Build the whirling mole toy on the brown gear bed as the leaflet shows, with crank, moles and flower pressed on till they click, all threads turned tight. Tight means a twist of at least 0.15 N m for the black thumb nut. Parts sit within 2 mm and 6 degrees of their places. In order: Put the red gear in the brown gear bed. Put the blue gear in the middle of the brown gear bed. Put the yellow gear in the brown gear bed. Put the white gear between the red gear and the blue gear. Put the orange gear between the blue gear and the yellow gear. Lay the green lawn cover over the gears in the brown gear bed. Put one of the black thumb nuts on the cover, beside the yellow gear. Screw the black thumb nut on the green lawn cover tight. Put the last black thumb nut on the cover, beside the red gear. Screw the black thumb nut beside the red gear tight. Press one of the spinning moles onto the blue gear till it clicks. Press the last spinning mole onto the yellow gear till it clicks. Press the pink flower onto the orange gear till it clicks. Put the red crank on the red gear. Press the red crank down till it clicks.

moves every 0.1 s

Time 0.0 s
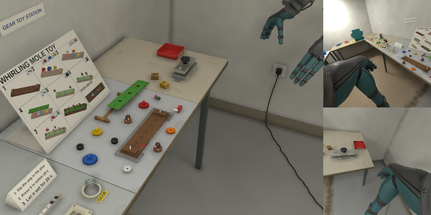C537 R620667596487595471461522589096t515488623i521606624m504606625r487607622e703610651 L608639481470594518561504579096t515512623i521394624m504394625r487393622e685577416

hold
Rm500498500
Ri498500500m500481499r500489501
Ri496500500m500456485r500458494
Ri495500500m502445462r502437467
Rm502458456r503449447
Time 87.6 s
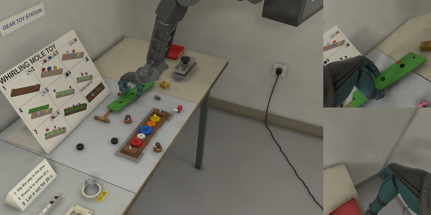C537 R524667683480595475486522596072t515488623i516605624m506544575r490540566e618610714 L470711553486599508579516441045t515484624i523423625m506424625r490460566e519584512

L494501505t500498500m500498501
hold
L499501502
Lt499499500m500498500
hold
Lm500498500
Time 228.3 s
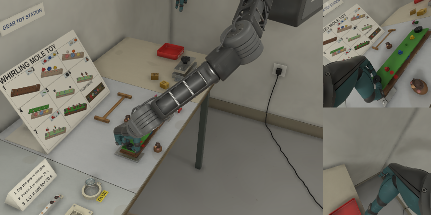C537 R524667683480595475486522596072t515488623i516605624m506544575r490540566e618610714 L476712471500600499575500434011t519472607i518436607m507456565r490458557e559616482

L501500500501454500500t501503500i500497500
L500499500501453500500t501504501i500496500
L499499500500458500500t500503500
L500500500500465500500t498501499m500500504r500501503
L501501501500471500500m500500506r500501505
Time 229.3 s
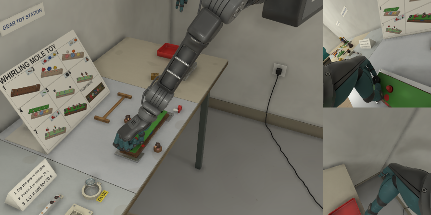C537 R524667683480595475486522596072t515488623i516605624m506544575r490540566e618610714 L476711471500600500584500554013t517473606i517433607m507457574r490460565e545587487

L501500499499487499500t501488496i502511496m500500497r500499498
L500500499499514500500t503479491i504518490r500500497
L499499499500530500500t502482492i503516491m500500497r500500497
L499498499500532500500t501485494i501514493m500500497r500500497
L498498499500529500500t501488495i499511494m500500497r500500497
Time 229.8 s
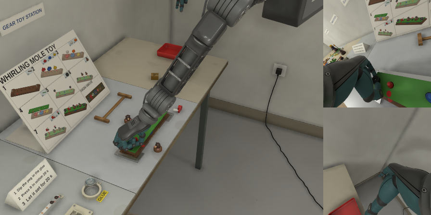C537 R525667683480595475486522596072t515488623i516605624m506544575r490540566e618610714 L477711471500600499596500527009t517470607i517435608m507457569r490460561e548588485

L498498498500527501500t501490495i502509495m500500497r500499497
L498498498500526501500t500494496i501506496m500500497r500499497
L498498498499527501500t500496497i501504497m500500497r500499497
L498498498499531500500t499497498i500502498m500500497
L498498498500534500500t499499499i500501499m500499498r500499498e521539498
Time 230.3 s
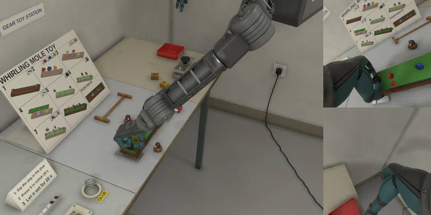C537 R525667683480595475486522596072t515488623i516605624m506544575r490540566e618610714 L477712471501600499597499476010t519471606i518435607m507457564r490458557e563603478

L499499499500537500500t499500499i500499500m500499500r500499500
L499500499500543500500m500499502r500500502
L499500499500547500500t499501500m500500503
L499500500500518500500t500500501m500501500r500501500e492515507
L500500501500476500500m500500498r500500498
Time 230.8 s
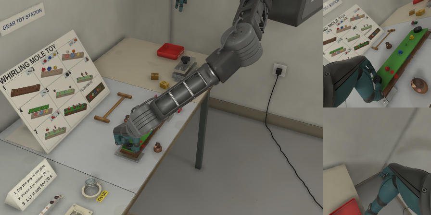C537 R524667683480595475486522596072t515488623i516605624m506544575r490540566e618610714 L476712471500600499573499432012t518472607i518434607m507456566r490458558e560618482

L502500501501457500500t500502500i500498500
L501499501501458501500
L498499500501462501500
L500500500500468500500t500502500i500499500m500501503r500501503
L500500501500473500500t499501500m500501506r500501505
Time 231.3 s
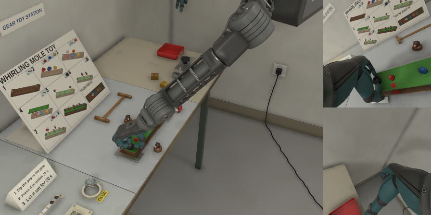C537 R524667683480595475486522596072t515488623i516605624m506544575r490540566e618609714 L477712471501600499600499494016t518475607i517432607m507456565r490459558e563601479

L500501501501476500500r500501505
L501501501501477500500m500500506r500501505
L502501500500477500500t500499500i500501501m500500505r500501505e470478515
L501502500500474499500t500497499i500502499e473485515
L501501499500470499500t500499500i500501500
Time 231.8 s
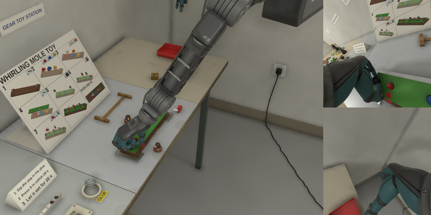C537 R524667683480595475486522596072t515488623i516605624m506544575r490540566e618610714 L476712471500600500592500539013t517473606i517433607m507457574r490460565e547588485

L502501499500467499500
L502500499499477499500t500499500i500501500
L501500499499502500500t500492497i501508497m500500499r500499499e504502497
L499499499500524501500t500498500i500502500m500500501r500500501e517505489
L499498498500533500500t500494498i501505498m500500499r500499500
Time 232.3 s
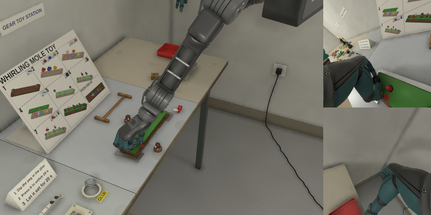C537 R525667683480595475486522596072t515488623i516605624m506544575r490540566e618610714 L476711471500600499591501542010t518472606i518435607m507457574r490460566e545587487

L499498498500532500500t501489496i502510496m500500497r500500497
L499498498500530500500t500488495i502511495r500500497
L499499498500529500500t500488495i501510496m500500497r500500497
L499499498499530500500t499491496i501507497m500500497r500500497
L499499498499533501500t499493497i501505498m500500497
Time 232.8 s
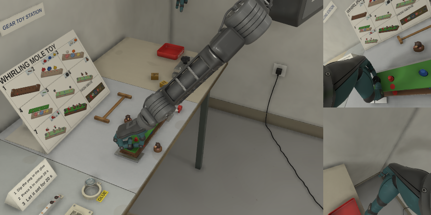C537 R525667683480595475486523596072t515488623i516605624m506544575r490540566e618610714 L477712471500600499599499488010t519471607i518436607m507457569r490460561e560598479

L499499498500537501500t499495498i501503499m500500497r500500497
L499500498500540500500t498496498i500502499m500500497r500499497
L499501498499547500500t498497498i500501499m500499498r500499498e483536510
L499500499500549500500t498498499r500499500
L500499499500532500500t498499499i500501500m500500502r500500502
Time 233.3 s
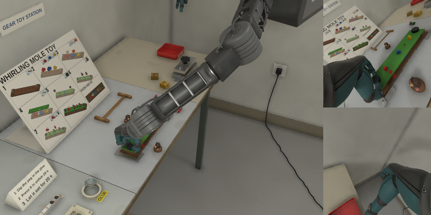C537 R525667683480595475486522596072t515488623i516605624m506544575r490540566e618610714 L477712472500600500563500422010t518471606i518435607m507456566r490459559e559616482

Lm500500503r500500503
Li500501500m500500504
Lt499500500r500501502
L499500499500495499500i500501500r500500501
L499501500500475499500m500500499r500500499
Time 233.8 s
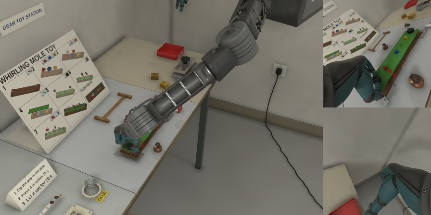C537 R524667683480595475486522596072t515488623i516605624m506544575r490540566e618610714 L476712471501600499565499424011t518471606i517435608m507456570r490459562e556617483

L500500500500456500500t500501500i500499500m500500498
L501499500501451501500t500503500i500496500
L500499500501454501500
L499499500501459501500
L499499500500467500500t500501500m500500503r500500503
